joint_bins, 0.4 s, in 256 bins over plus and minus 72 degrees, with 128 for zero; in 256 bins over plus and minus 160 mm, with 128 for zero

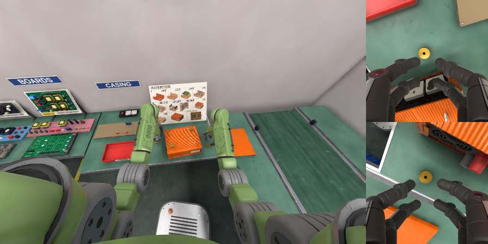R joints -8 12 24 71 129 136 93, 544 -130 873, 0 0 -100, 72 69 0, 33, tips 19 -25 146, 18 24 147, -18 18 146, -18 -18 146. L joints 4 -10 63 50 133 129 -55, 515 229 895, 0 0 -100, 100 -8 0, 21, tips 18 19 146, 18 -18 146, -18 -19 145, -18 18 146. Torso joints 764. Base. Head 7 52. Camera 109 9 1604, 61 7 -79, 12 -99 0

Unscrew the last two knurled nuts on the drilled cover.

124 130 141 127 102 160 149 40 128 132 127 128 122 127 128 124 127 128 133 127 123 115 157 118 121 138 50 22 128 125 128 128 131 128 128 131 128 128 125 128 128 128 128 128 128 128
